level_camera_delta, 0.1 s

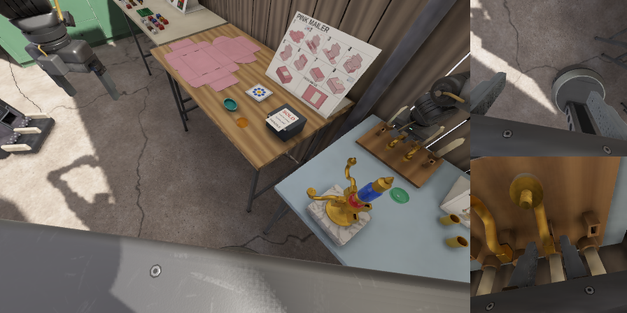R 635 567 458, 32 92 23, -59 1 81, 31. L -367 319 402, 0 100 0, 99 0 -12, 110. Base. Camera 633, 0 84 54, 100 0 0

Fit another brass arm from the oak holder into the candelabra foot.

R503506503501500500469 L500500499
